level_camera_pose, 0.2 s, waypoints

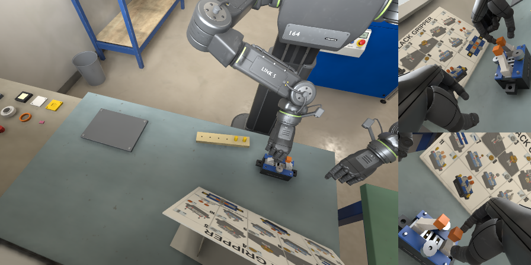R 236 577 290, -4 100 -3, -31 -4 -95, 13, tips 12 21 104, 13 58 106, 6 36 61, -8 34 53, -18 33 49. L 384 575 223, -21 97 -7, 87 22 44, 13, tips 12 -21 105, 13 -58 106, 5 -36 62, -9 -34 56, -18 -33 50. Base. Camera 677, -1 84 54, 100 1 0
R559644322496600497469496405013t500500500i500500500m500500500r500500500l500500500 L596644306479597493587522544013t500500500i500500500m500500500r500500500l500500500 B500500500

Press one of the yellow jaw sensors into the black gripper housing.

R552644327497600498468497405013i499500500r500500501 Lm500501499
